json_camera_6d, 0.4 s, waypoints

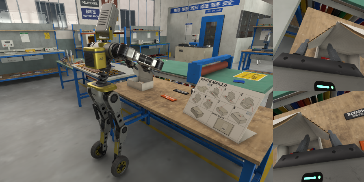R 162 -195 1644, 59 48 65, 61 27 -75, 63. L -16 -266 1841, 54 46 70, 68 24 -69, 62. Base. Camera 576, -1 -94 -35
{"right": {"position": [0.162, -0.195, 1.644], "rotation": [0.531, -0.836, 0.136, 0.610, 0.266, -0.747], "gripper": 0.063}, "left": {"position": [-0.016, -0.266, 1.841], "rotation": [0.492, -0.851, 0.185, 0.682, 0.245, -0.689], "gripper": 0.062}, "base": [0.000, 0.000, 0.000]}

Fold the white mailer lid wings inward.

{"right": {"position": [0.117, -0.200, 1.663], "rotation": [0.531, -0.835, 0.143, 0.617, 0.265, -0.741], "gripper": 0.062}, "left": {"position": [-0.003, -0.248, 1.797], "rotation": [0.495, -0.849, 0.184, 0.680, 0.247, -0.690], "gripper": 0.062}, "base": [0.000, 0.000, 0.000]}
